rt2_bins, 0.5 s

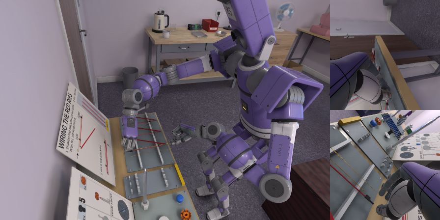R 628 17 55, 31 0 -95, -1 100 0, 17, tips 15 30 124, 24 63 126, 6 62 125, -10 40 66. L 409 18 30, 79 5 -62, -6 100 1, 0, tips 15 -39 125, 17 -51 125, 6 -43 71, -10 -40 63. Base. Camera 671 625 710, -26 -76 -60, -96 28 7

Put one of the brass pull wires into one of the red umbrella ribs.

0 128 128 128 128 128 128 210 128 128 128 128 128 128 128 128 128 128 128 128 130 129 127 128 131 128 255 128 128 128 128 128 128 128 128 128 128 128 128 128 128 128
